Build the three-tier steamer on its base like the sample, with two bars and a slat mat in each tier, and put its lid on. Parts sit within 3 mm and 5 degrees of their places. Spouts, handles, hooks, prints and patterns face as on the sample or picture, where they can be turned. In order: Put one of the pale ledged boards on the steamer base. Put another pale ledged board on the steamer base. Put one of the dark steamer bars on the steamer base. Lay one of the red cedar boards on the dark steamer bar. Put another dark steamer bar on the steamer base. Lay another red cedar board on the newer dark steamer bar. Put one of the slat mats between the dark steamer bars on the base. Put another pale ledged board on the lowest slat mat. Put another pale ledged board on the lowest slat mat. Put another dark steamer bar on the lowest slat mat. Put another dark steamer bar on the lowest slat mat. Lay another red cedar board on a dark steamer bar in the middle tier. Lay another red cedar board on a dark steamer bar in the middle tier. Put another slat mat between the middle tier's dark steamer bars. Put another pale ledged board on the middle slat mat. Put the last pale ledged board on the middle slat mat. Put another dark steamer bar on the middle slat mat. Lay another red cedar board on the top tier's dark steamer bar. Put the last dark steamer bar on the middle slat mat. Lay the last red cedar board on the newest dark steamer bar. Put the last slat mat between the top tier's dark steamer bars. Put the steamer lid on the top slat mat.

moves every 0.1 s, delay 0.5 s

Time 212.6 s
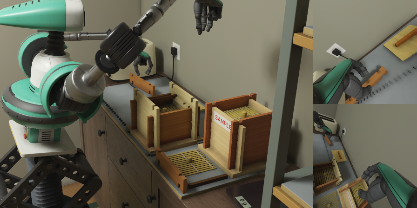C524 R536589594500600501549499587031t515524624i524570625m506569625r490540566l479539559e476582518 L481685749500600500410500456032t515477624i524430626m506429625r490460566l479461559e375634724

hold
Li500501500
L500505499t500495500i500506500m500505500
L500513499
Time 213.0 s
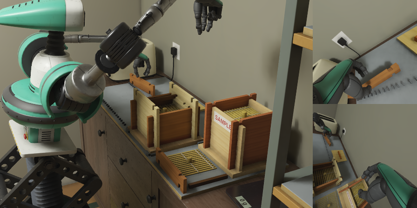C524 R536590594500600501549499587031t515524624i524570625m506569625r490540566l479539559e476582518 L479690757499600500417500444032t515477624i524430626m506429625r490460566l479461559e376635724

L500519499i500506500m500505500
L500519500t500497500i500506500m500505500
L500513500t500497500i500506500m500505500
L500506500t500497500i500506500m500505500
Lt500496500i500506500m500505500
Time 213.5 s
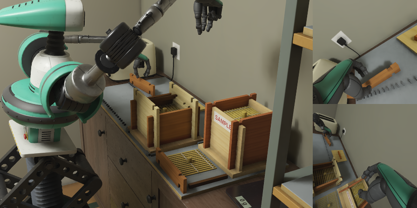C524 R536590594500600501549499587031t515524624i524570625m506569625r490540566l479539559e476582518 L479692756500600501417500444030t515476624i524431626m506430625r490460566l479461559e376636724

Lt500496500i500506500m500505500
Lt500496500i500507499m500505500
Lt500501500i500501499m500505500
Lt500499500i499497500
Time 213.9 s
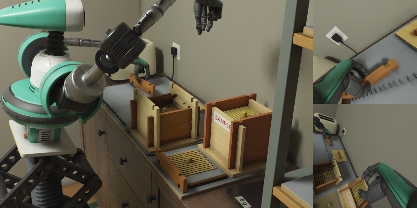C524 R536590594500600501549499587031t515524624i524570625m506569625r490540566l479539559e476582518 L479699756499600500417500444018t515471624i524439626m506437625r490460566l479461559e377637724

Lt502488497i498502499m499506497
Lt502486496i498506498
Li498506498m499506497
Li498506498
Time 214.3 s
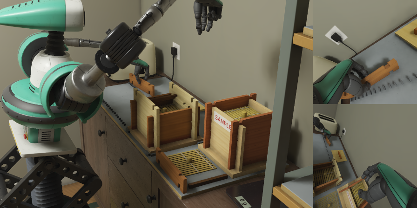C524 R536590594500600501549499587031t515524624i524570625m506569625r490540566l479539559e476582518 L479699756500600501417500444010t515468625i524444626m506443625r490460566l479461559e377637724

Lt501489497m500507497
hold
hold
hold
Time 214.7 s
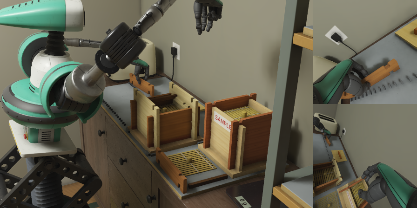C524 R536590594500600501549499587031t515524624i524570625m506569625r490540566l479539559e476582518 L479699756499600501417500444009t515468625i523444626m506445626r490460566l479461559e377637724

hold
L500490498
L500479495500502500500
L502470485500509500500
L504468472500515500500
L506468464499519500500
L506470460499520500500
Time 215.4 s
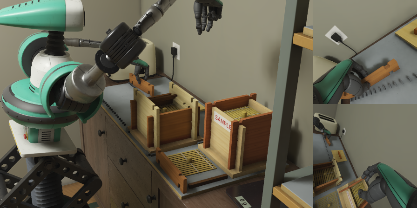C524 R536590594500600501549499587031t515524624i524570625m506569625r490540566l479539559e476582518 L479699756499600500417500444008t515467624i522445626m505445626r490460566l479461559e377637724

L507472458500520500500
L507474456500520500500e505492501
L508475455500520500500e508492501
L508475456499520500500e510496501
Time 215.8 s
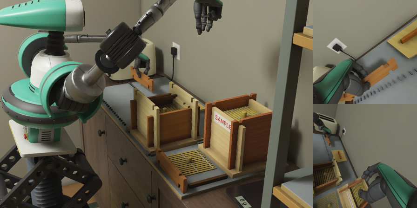C524 R536590594500600501549499587031t515524624i524570625m506569625r490540566l479539559e476582518 L480687748500600501410500457008t515468624i522445626m505445625r490460566l479461559e375635724

L507477456499520501500
L507477455499520500500
L507476456500520500500
L507476456500520500500
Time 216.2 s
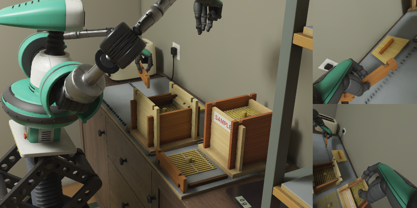C524 R536590594500600501549499587031t515524624i524570625m506569625r490540566l479539559e476582518 L483676731500600501401500484008t515468624i522445626m505445625r490460566l479461559e375633724

L508476455499520500500
L508476455499520500500e524494500
L507476456500520500500e528491498
L507476456500520500500
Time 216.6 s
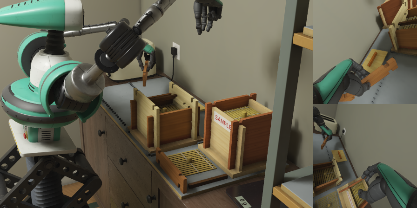C524 R536590594500600501549500587031t515524624i524570625m506569625r490540566l479539559e476582518 L487666712500600500401500513008t515468624i522445626m505445625r490460566l479461559e380632725

L507476456499520500500
L507478455499519500500
L507478455500519500500
L508479454500520500500e535490489
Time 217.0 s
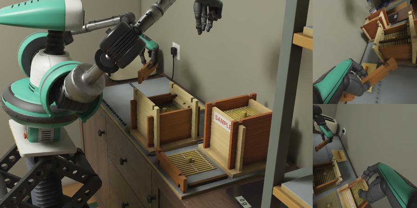C524 R536590594500600501549499587031t515524624i524570625m506569625r490540566l479539559e476582518 L490656693500600501409500542008t515468624i522445626m505445625r490460566l479461559e389630725

L508483453500520500500
L507489453500520500500
L506504459499519500500
L505519469499517500500
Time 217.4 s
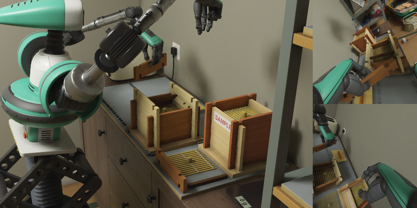C524 R536590594500600501549499587031t515524624i524570625m506569625r490540566l479539559e476582518 L493646674500600500424500566008t515468624i522445626m505445625r490460566l479461559e402627723

L503525484499512500500
L501521495500506500500
L499512500
L499504500
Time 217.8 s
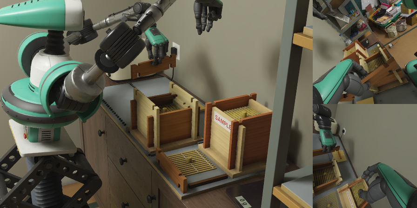C524 R536590594500600501549499587031t515524624i524570625m506569625r490540566l479539559e476582518 L496641655500600501447499585008t515468624i522445626m505445625r490460566l479461559e418624717

hold
hold
L501503498499502500500
L501507497499503501500e502501499
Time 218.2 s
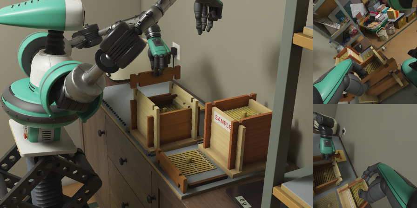C524 R536590594500600501549499587031t515524624i524570625m506569625r490540566l479539559e476582518 L498650649499600500460499592008t515468624i522445626m505445625r490460566l479461559e424628714

L500512498499502501500e500503500
L500515499e497505502
L499515500
L499514500
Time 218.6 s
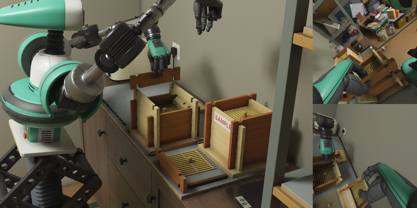C524 R536590594500600501549499587031t515524624i524570625m506569625r490540566l479539559e476582518 L497650649500600500460500592008t515468624i522445626m505445625r490460566l479461559e424629714

L500512500
L500512500
L500510500
L500508500
